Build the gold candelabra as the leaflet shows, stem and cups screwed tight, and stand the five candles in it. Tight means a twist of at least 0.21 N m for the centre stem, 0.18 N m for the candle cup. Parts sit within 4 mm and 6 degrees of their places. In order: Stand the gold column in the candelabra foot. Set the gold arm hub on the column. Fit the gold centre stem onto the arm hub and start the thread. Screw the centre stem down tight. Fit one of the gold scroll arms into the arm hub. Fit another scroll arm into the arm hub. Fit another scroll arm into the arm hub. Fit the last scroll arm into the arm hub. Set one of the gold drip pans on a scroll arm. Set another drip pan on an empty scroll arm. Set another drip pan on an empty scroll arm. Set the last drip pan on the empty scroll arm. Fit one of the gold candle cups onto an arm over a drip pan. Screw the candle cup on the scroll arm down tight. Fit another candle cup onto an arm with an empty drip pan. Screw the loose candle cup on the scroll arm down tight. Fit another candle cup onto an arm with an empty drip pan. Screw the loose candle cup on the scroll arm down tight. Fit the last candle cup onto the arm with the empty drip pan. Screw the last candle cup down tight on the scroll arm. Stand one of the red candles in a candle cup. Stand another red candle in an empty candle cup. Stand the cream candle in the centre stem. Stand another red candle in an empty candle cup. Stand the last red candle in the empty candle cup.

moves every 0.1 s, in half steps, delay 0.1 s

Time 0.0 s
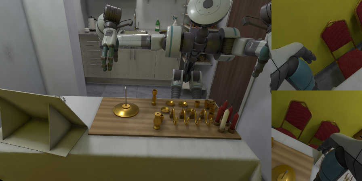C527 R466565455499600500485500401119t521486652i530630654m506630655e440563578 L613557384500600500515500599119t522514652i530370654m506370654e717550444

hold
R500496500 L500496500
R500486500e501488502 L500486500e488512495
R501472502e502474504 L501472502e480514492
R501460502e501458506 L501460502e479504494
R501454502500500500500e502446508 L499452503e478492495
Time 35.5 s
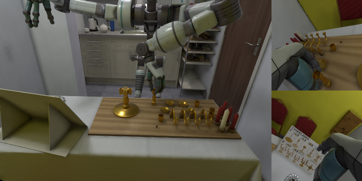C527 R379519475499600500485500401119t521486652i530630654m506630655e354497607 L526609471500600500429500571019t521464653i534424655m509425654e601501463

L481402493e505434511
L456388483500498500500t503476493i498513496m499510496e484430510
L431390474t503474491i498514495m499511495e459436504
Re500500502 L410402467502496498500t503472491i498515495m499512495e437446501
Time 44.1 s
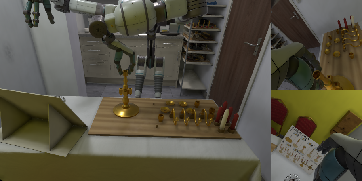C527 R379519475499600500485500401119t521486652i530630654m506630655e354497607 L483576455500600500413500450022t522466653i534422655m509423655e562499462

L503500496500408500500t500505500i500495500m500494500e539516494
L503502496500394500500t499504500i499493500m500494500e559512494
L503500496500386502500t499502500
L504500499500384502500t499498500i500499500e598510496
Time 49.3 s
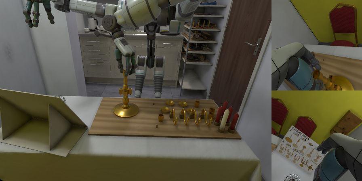C527 R379519475499600500485500401119t521486652i530630654m506630655e354496607 L483576455500600500427500569022t521463654i534421655m509421655e566477466

L500500500500516500500t500500499i500502500m500506500
L500500502500538500500t501492497i499505498m500504498e522488503
L500500502500562500500t501481494i498509496m500508496
L500500502500586500500t502472491i497514495m500512494e572480504
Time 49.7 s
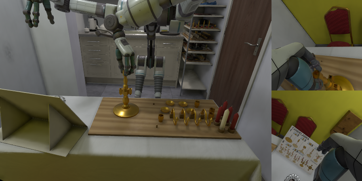C527 R379519475499600500485500401119t521486652i530630654m506630655e354497607 L483576455501600500441501581019t522462653i534423655m509423655e571475467

L502498500500602500500e596484506
L502498500502612502500e614488510
L502498500502614502500
L502498500502612502500e625508514
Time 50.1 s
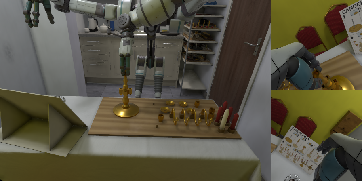C527 R379519475499600500485500401119t521486652i530630654m506630655e354497607 L483576455501600500507500600017t521461653i534423654m509423654e591473468

L502500500502610502500e611508518
L502498500502598502500
L502500500502582502500e558496517
L500500500504570503500e526472518
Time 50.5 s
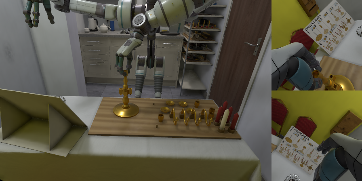C527 R379519475499600500485500401119t521486652i530630654m506630655e354497607 L483576455502600499571500570017t521460653i534423654m509422654e607473472

L500500500504562503500e503458519
L500500500502554502500
L500500500502548502500e506498503
L498500500502544500500e526552486
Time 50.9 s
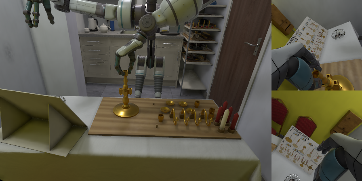C527 R379519475499600500485500401119t521486652i530630654m506630655e354497607 L483576455501600499594500535017t521460653i533424654m509422654e608467474

L498498500502544500500e542596476
L498500500502548500500e544624472
L498500500502554500500e534624475
L498500500500560500500
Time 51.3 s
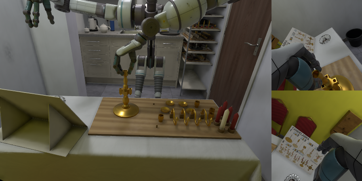C527 R379519475499600500485500401119t521486652i530630654m506630655e354497607 L483576454500600499600500504017t520461653i533424654m509423654e615488469

L498500500500564500500
L498500500500572498500t505474491m499513494e473576480
Re498502500 L498500500502584498500
L496500501501594496500
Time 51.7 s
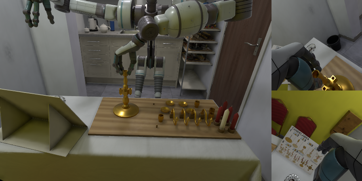C527 R379519475499600500485500401119t521486652i530630654m506630655e354496607 L483576454500600499591500458017t521461653i533424654m509423654e611504465

L496502501501604496500e403550472
L496500501501610496500e388528476
L498502502501614496500e382514481
L497500504501614496500e377496486
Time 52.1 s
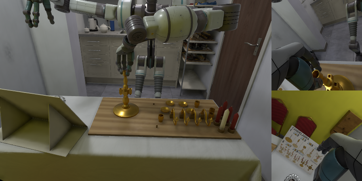C527 R379519475499600500485500401119t521486652i530630654m506630655e354497607 L483576454498600499541500409017t522461653i533424654m508423654e592512461

L497500504499616494500e378480492
L497500504499616494500e385478497
L497500504497614495500e401472502
L498500502497614495500e414450508
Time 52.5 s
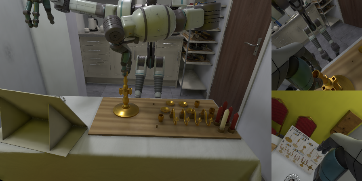C527 R379519475499600500485500401119t521486652i530630654m506630655e354497607 L483576454498600501464500407017t523461653i533424654m508424654e572509460

L499500504497614495500t501473490m500511495e426438511
L500500502497598495500e446440512
L500500502497558495500
hold
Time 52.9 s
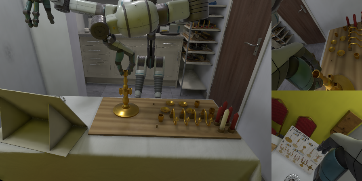C527 R379519475499600500485500401119t521486652i530630654m506630655e354497607 L483576454499600501411499455017t523461653i534423655m509424654e562498462

hold
hold
L500500500500500500500
Lt500474491i498513496
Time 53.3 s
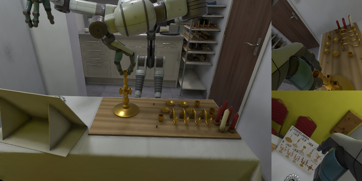C527 R379519475499600500485500401119t521486652i530630654m506630655e354497607 L483576454500600500410500456017t523461653i534423655m509424654e561498462

hold
hold
Lt500475491m499511495
Lt500488497i499506498m500505498
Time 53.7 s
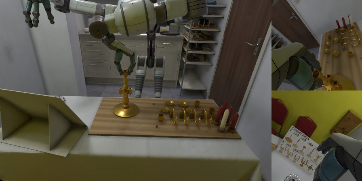C527 R379519475499600500485500401119t521486652i530630654m506630655e354498607 L483576454499600501410500456017t522461653i534423655m508423654e562499462

L502500500496498497500t501500500i499500500m501500500
L502500500496494497500t500501500i500499500m500499500
L500500500498486498500m500499500
L500500498498462500500t500500499i500499500m500499500e510508497
L502500498498434500500t500501500i500499500m500498500e523512495
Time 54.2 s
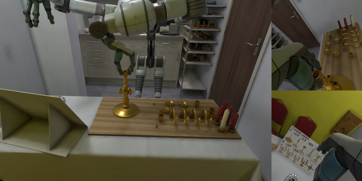C527 R379519475499600500485500401119t521486652i530630654m506630655e354498607 L482576455500600500413500450021t522463653i534421655m509422654e562499462

L502500498500408500500t500504500i500495500m500495500e541516494
L502500498502394502500t500504500i499495499e562518493
L505500497500388502500t500504500i499497500e580514493
L505502497500386502500t499501500e597506498
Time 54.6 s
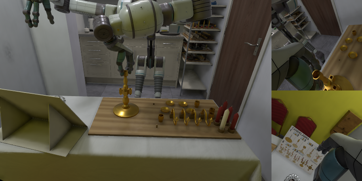C527 R379519475499600500485500401119t521486652i530630654m506630655e354498607 L483576454501600499469499405030t522468653i533416654m509417654e572502461

L504500499501384504500e609502502
L504496499501384504500e618490509
L504500501501386504500e621484516
L504498499499386504500e616466523
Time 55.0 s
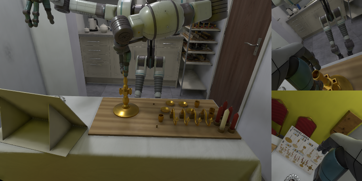C527 R379519475500600500485500401119t521486652i530630654m506630655e354498607 L483576454502600499537499407031t521468653i533416655m509417654e593499462

L504498501499388504500
L504496501499390506500e588430533
L502498502499404506500
L502496502497420506500e523396536
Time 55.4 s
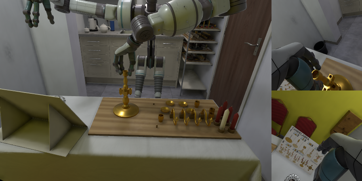C527 R379519475499600500485500401119t521486652i530630654m506630655e354497607 L484577454502600500591498459030t521468653i533416655m509417654e609486468

L499500504497430504500
L500498502498446502500e468380538
L500496500498466502500
L502500500498482502500
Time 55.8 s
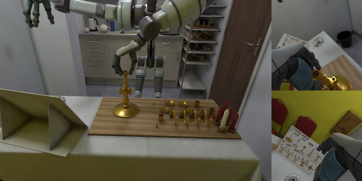C527 R379519475499600500485500401119t521486652i530630654m506630655e354497607 L483576454501600500600499502030t521468653i533416655m509417654e604465474

L502500498500486502500
L502500498500488500500
L502500500500488500500e476462515
L500498502498488500500e473460516
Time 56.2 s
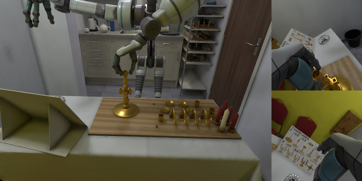C527 R379519475499600500485500401119t521486652i530630654m506630655e354498607 L484576454500600500599500513030t521468653i533416655m509417654e600458477

L498498502498488500500
L500500500500488500500e465458519
L500500500500486500500e459456520
L500500500500486500500
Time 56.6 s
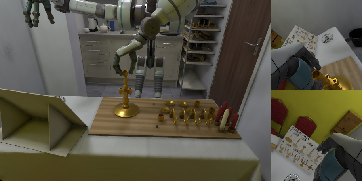C527 R379519475499600500485500401119t521486652i530630654m506630655e354498607 L483576455500600500598500521030t521468653i533416655m509417654e594450481

L500498500498488500500e447448529
L502500498498488500500e450458527
L500500500500488500500e458464524
L497502506502488498500e474482510
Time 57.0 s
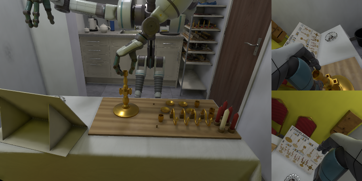C527 R379519475499600500485500401119t521486652i530630654m506630655e354498607 L483576454500600499595500530030t521468653i533416655m509417654e585442485

L488508514502490498500e541548470
L488508512502490500500e619624432
L507500493500482502500e649658431
L517490482498464502500e605618459
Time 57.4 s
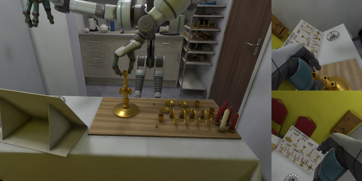C527 R378519475500600500485500401119t521486652i530630654m506630655e354498607 L482577456501600500592499539030t521468653i533416655m509417654e601460476

L511494492498450500500e541562480
L495498503498444500500e498530486
L491500505498436500500i500502499
L493502503500420500500e454512483
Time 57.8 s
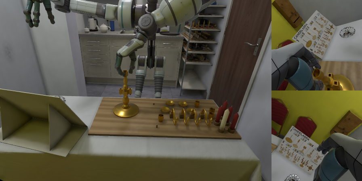C527 R379519475499600500485500401119t521486652i530630654m506630655e354497607 L483576455500600500571500571030t521468653i533416655m509417654e605469473

L500502502500406500500e419500484
L500502502498394500500e393492485
L495502503498388498500e377490486
L493502503498388498500e379510484
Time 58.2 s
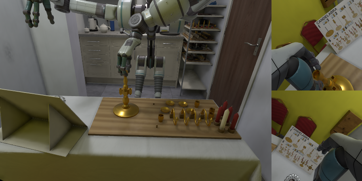C527 R379519475499600500485500401119t521486652i530630654m506630655e354497607 L484576454498600500508500600030t521468653i533417654m509417654e589470469

L494502501499390496500
L498504502501390496500
L498502502501392496500e398524495
L500504502501426496500
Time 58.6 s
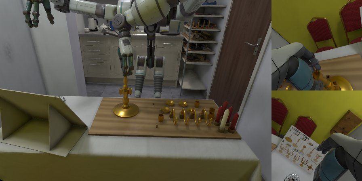C527 R379519475499600500485500401119t521486652i530630654m506630655e354497607 L483576454498600500445499583030t521468653i533417654m509417654e570475467

L497502504501468496500
hold
L500500502500500498500
hold
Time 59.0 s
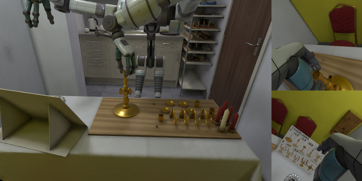C527 R379519475499600500485500401119t521486652i530630654m506630655e354497607 L483576455500600499427500568030t521468653i533417654m509417654e565476467

Lt500497500i500502500m500503500
L500502500500502500500t500496500i500503500m500504500
L500500500500508500500t500496500i500503500m500504500
L500500502500514500500t500496500i500504500m500505500
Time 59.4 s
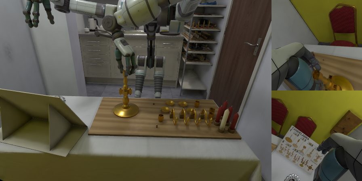C527 R379519475499600500485500401119t521486652i530630654m506630655e354498607 L483576455500600499427500569024t521465653i533419654m509420654e566476467

L502498502500528500500t500496500m500504500
L502500502500552500500t500501500i500499500m501500500
L502500500500578500500t501492498i499504499m500503498e562480505
L502500500500598500500t502481494i499509497m500508496
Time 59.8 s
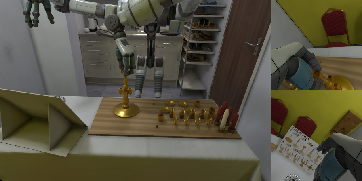C527 R379519475499600500485500401119t521486652i530630654m506630655e354498607 L483576455500600499448501585022t521463653i534420655m509422654e573474467

L502498500500608500500t503473491i498513496m499512495e606488507
L502498500502612500500t502475491e622494510
L502498500502612502500t502475491i498512496m499513495e623502514
L502498500502612502500
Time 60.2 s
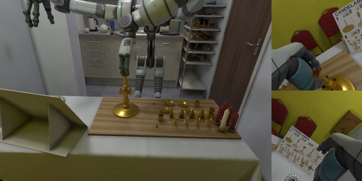C527 R379519475499600500485500401119t521486652i530630654m506630655e354498607 L483577455502600500519500598017t522460652i533422654m508423654e593472469

L502498500502604502500e598506518
L502500498502588502500
L502500500504574503500e540482518
L502500500504566503500e511462520
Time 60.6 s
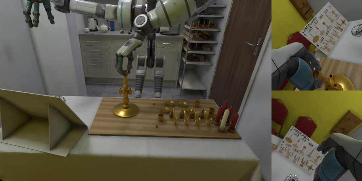C527 R379519475499600500485500401119t521486652i530630654m506630655e354498607 L484577455502600499580500560017t522460652i534422654m508423654e607471472

L500498500504558503500
L500498500502550502500
L500498498502544500500e513524494
L498498498502542500500e535570481
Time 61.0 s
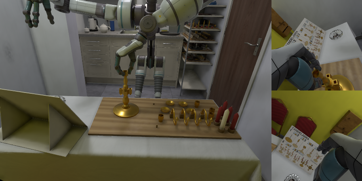C527 R379519475499600500485500401119t521486652i530630654m506630655e354498607 L483577455500600499595500531017t522460652i534422654m508423654e608467474

L500498500502542500500e548612473
L500498500502548500500e542630472
L500500500502556500500
L498500500502560500500
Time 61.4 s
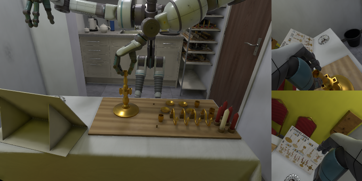C527 R379519475499600500485500401119t521486652i530630654m506630655e354498607 L484577454500600499600500500017t522460652i534422654m508423654e616490469

L498500500500564498500t501476491
L498500500500574498500e465568479
L498500500500586498500
L498500500500598498500e421550474
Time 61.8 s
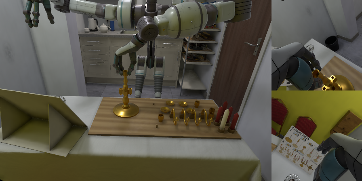C527 R379519475499600500485500401119t521486652i530630654m506630655e354497607 L484576454499600499589500454017t521460652i534422654m508423654e611506465

L498500502501606496500
L496500501499612496500e384518477
L496502501499614496500
L498500502499614496500e376484488
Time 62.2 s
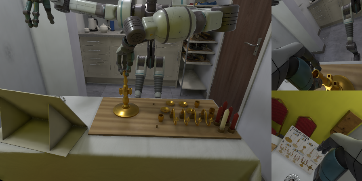C527 R379519474499600500485500401119t521486652i530630654m506630655e354497607 L483576454498600500535501406017t521460652i533422654m508423654e591512461

L498500502497614493500e381472495
L498500502495614493500e389468500
L497500504495614493500e402462504
L498500502497614495500e418446508
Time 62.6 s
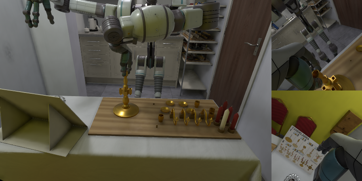C527 R379519475499600500485500401119t521486652i530630654m506630655e354497607 L483577454498600501450500414017t521461652i533423654m508424654e570508460

L500500502497614495500e436442511
L500498502497586495500e456446512
L500498502495544495500
hold
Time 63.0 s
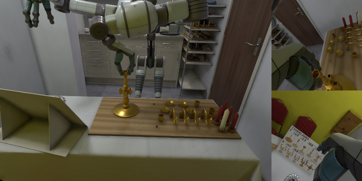C527 R379519475499600500485500401119t521486652i530630654m506630655e354497607 L483577454499600502411500454017t522461652i534423654m508424654e561499462

L502500500496502499500
hold
hold
hold
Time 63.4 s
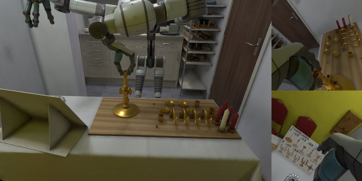C527 R379519475499600500485500401119t521486652i530630654m506630655e354498607 L483577454500600501410500456017t522461652i534423654m508424654e561499462

Le502512498
Le505526497
Le507536495
Lt500484495i499508498m500508497e507534495
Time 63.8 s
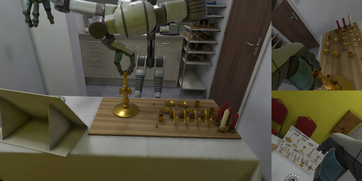C527 R379519475499600500485500401119t521486652i530630654m506630655e354497607 L483577454500600501410500456017t522461652i534423654m508424654e562503461

L500500500t500496499i500502499m500502499
L500500498496496499500t500501500i500499500m500499500
L500498498496492499500
L500500498498480500500i499499500m500499500
